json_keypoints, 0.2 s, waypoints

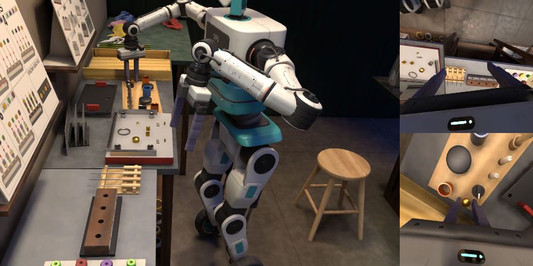R 352 -509 21, 1 0 -100, 97 23 1, 35. L 396 351 212, 21 0 -98, 0 100 0, 128. Base. Camera 746 1279 806, -35 -79 -51, -93 37 7
{"right": {"points": [351.6, -509.4, 141.2, 325.6, -515.6, 21.0, 379.0, -502.9, 21.3]}, "left": {"points": [370.7, 351.0, 329.4, 396.4, 425.0, 212.3, 396.3, 277.0, 212.2]}, "base": [0.0, 0.0, 0.000]}

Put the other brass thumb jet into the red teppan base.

{"right": {"points": [351.5, -509.3, 141.2, 342.5, -511.6, 21.1, 362.0, -506.9, 21.2]}}
